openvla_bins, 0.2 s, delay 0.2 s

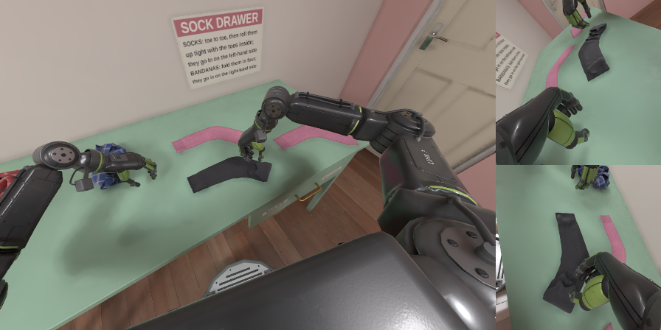R 26 -25 595, 27 66 70, -91 -6 41, 24, tips 15 29 124, 21 67 125, 4 69 125, -12 68 122, -28 70 110. L -363 52 582, 0 61 80, -76 52 -40, 38, tips 15 -20 124, 21 -73 125, 4 -73 126, -12 -73 122, -28 -76 109. Base. Head -18 52. Camera 724, 0 -61 -79

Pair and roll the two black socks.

138 134 129 135 108 141 50 128 133 127 128 126 128 128 128 128 128 128 128 128 128 128 128 128 128 128 128 128 102 128 128 128 128 128 128 128 128 128 128 128 128 128 128 128 128 128 128 128 128
